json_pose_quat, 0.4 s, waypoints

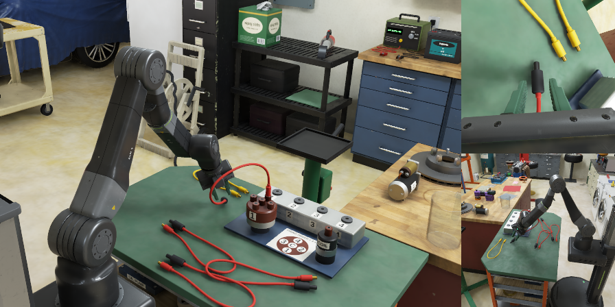R 634 45 53, 41 2 -91, 77 -55 33, 34. Base. Camera -503 -879 904, 71 56 -43, 63 -78 2
{"arm": {"position": [0.634, 0.045, 0.053], "rotation": [0.091, 0.859, 0.466, 0.190], "gripper": 0.034}, "base": [0.000, 0.000, 0.000]}

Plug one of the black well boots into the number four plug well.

{"arm": {"position": [0.644, 0.047, 0.028], "rotation": [0.091, 0.860, 0.466, 0.189]}}
